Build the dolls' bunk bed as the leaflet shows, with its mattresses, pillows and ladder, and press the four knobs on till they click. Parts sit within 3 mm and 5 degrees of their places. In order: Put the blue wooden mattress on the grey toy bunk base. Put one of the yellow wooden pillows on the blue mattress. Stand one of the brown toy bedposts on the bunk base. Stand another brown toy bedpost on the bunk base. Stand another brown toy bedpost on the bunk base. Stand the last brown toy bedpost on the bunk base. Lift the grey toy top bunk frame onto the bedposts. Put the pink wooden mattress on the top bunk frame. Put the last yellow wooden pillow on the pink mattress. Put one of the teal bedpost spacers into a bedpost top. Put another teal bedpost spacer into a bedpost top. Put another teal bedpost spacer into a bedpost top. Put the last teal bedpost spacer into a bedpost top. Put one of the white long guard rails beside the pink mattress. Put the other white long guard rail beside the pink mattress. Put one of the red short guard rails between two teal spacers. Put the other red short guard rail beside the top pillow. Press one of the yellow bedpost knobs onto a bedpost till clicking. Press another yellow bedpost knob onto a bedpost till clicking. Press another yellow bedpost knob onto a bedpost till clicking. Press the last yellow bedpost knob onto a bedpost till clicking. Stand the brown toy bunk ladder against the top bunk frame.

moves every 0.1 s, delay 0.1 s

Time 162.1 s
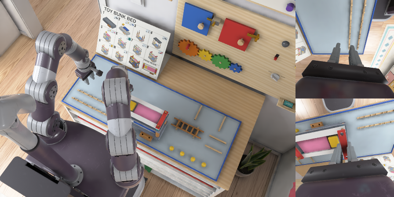C565 R467819400500600499412500547019e471710353 L419834434500600500437500423030e410714403

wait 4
R500504498
R500509498
R500510498
R500508499
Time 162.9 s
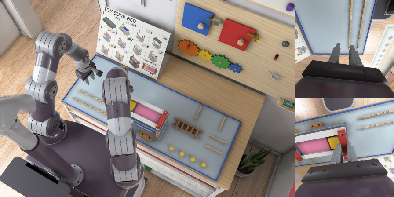C565 R467822399500600499412500547019e471711354 L419834434500600500437500423030e410714403

R500507499
R500506499
R500504499
hold
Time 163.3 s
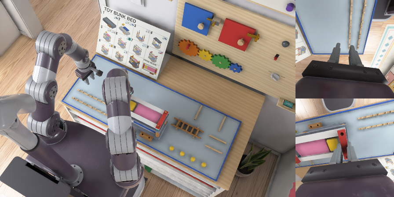C565 R467825399500600499412500547019e471713356 L419834434500600500437500423030e410714403

hold
hold
R500503498
R501507499
R501508499
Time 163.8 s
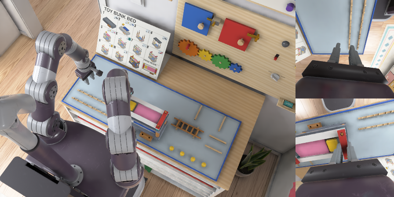C565 R467826399500600499412500547019e471714357 L419833434500600500437500423030e410714403

R500507499
hold
hold
hold
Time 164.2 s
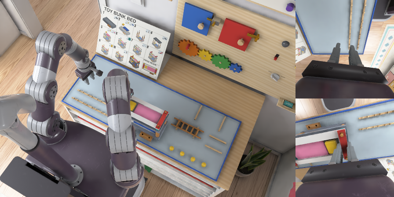C565 R467829399500600499412500547019e470715358 L419834434500600500437500423030e410714403

R501499499500500500510
R501499499500500500505
hold
hold
hold
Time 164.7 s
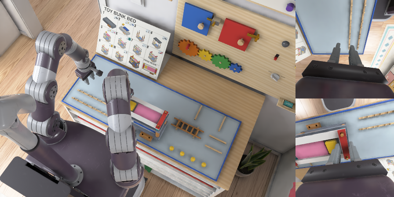C565 R467828399500600499412500547029e471715358 L419834434500600500437500423030e410714403

hold
hold
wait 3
R501486498
R505472495500501500500
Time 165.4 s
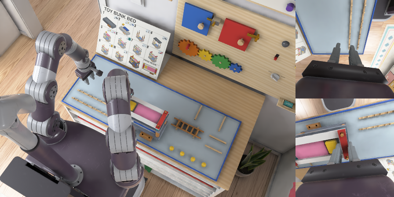C565 R467828399500600499412500547024e471715358 L419834434500600500437500423030e410714403

R520469483500502500500
R537475469500504500500
R548485461500506500500
R552493458500508499500
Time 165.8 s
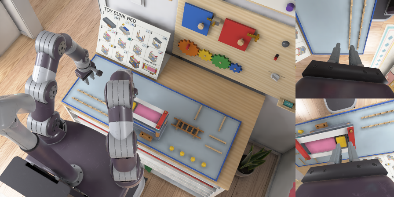C565 R474818393499600500413500550024e475707348 L419834434500600500437500423030e410714403

R553497457499510499500
R553498457499512499503
R553500456499514499500
R552504456499516499506
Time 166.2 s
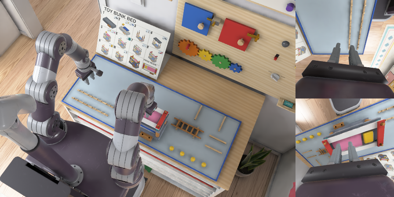C565 R496816375499600500421499561026e484702336 L419834434500600500437500423030e410714403

R550514458499517499500
R546526462499516498505
R539540468498513498500
R530551474498511498500
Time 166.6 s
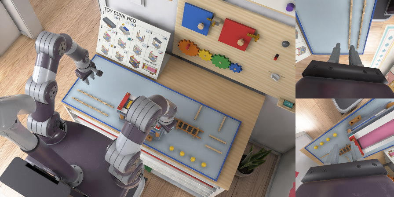C565 R513820360498600501435498576037e495704332 L419833434500600500437500423030e410714403

R520559481499508498500
R512560488500505499500
R506554493
R503545495
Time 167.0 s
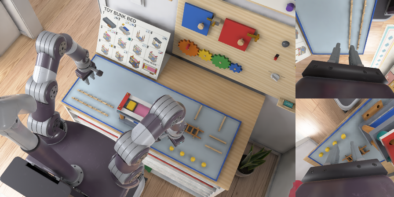C565 R525845351498600499447500585037e513720340 L419833434500600500437500423030e410714403

R500534497
R499524498e505523505 Le500500501
R499512499e501513502
Re500504500
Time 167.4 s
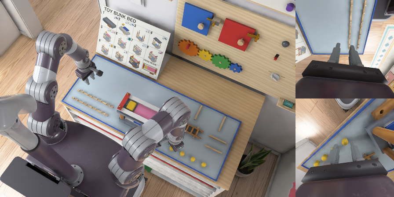C565 R526860350499600499447500585037e520734345 L419833434500600500437500423030e410714403

hold
hold
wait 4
R499499500
hold
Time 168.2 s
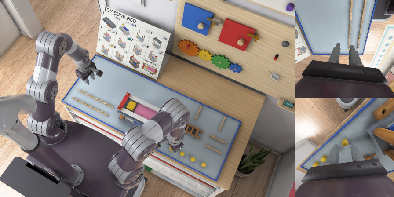C565 R526861350499600499447500585037e519735344 L419833434500600500437500423030e410714403

hold
hold
R500508500e498510498 Le500500501
R499517500e498518498 Le500500502
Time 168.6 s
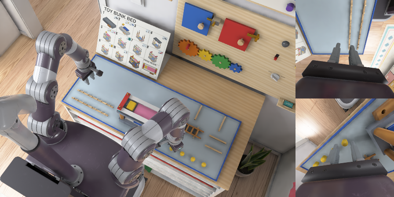C565 R525861350499600499447500585037e519735344 L419833434500600500437500423030e410714403

R499518499e499519499 Le500500502
R499514499
R499509499
R499504499
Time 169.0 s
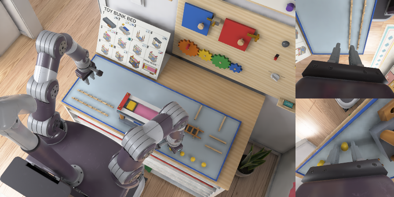C565 R525869350499600499447500585037e519742344 L419833434500600500437500423030e410714404

hold
R500499500
hold
R500500500500500500474
hold
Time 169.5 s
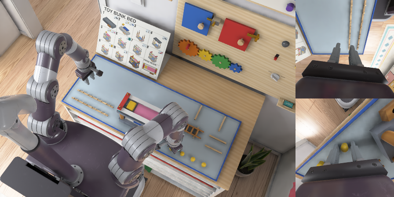C565 R525869350499600499447500585037e519743344 L419833434500600500437500423030e410714404

hold
hold
R499499499
hold
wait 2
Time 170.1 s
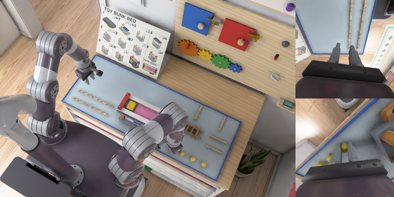C565 R525869350499600499447500585022e519743344 L419833434500600500437500423030e410714404

R500485499
R500468499e497470496 Le500500499
R499451499e493454493 Le500501498
R499440500e484446486 Le500501498
